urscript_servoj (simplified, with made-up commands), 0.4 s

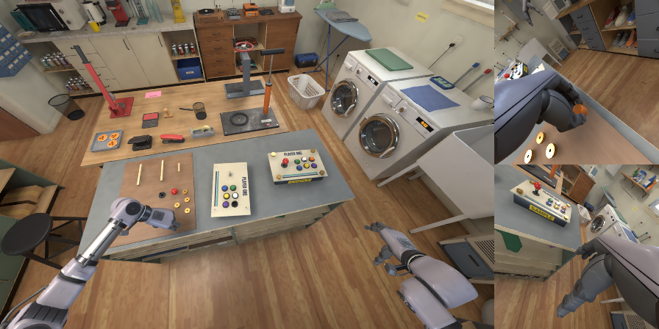R joints -30 65 126 28 -50 44, 399 -420 194, 0 0 -100, 100 0 0, 96, tips 15 -12 123, 26 105 124, 5 106 125, -16 106 122, -40 102 103. L joints -12 46 102 81 -80 -83, 322 392 61, 0 1 -100, -6 100 1, 16, tips 15 -31 124, 22 -63 125, 5 -62 126, -12 -42 56, -28 -40 51. Torso joints 775. Base. Head 11 57. Camera 228 14 855, 53 11 -84, 20 -98 0
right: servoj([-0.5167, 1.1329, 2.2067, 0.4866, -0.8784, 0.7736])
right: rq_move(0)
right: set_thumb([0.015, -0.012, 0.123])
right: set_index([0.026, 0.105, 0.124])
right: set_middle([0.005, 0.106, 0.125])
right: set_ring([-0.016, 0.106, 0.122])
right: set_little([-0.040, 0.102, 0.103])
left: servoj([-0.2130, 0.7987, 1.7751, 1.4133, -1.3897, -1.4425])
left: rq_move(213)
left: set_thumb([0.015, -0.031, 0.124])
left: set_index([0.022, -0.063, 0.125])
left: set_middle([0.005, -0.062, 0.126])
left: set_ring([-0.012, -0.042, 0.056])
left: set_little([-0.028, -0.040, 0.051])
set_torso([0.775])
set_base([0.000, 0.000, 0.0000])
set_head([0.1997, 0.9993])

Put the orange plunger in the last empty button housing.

right: servoj([-0.5396, 1.1652, 2.2051, 0.4771, -0.8536, 0.8080])
left: servoj([-0.2159, 0.7950, 1.7779, 1.4108, -1.3892, -1.4414])
left: rq_move(251)
left: set_thumb([0.017, -0.049, 0.118])
left: set_index([0.021, -0.053, 0.123])
left: set_middle([0.005, -0.053, 0.121])
left: set_little([-0.027, -0.040, 0.051])
set_base([-0.014, -0.020, 0.0001])
set_head([0.1974, 0.9998])
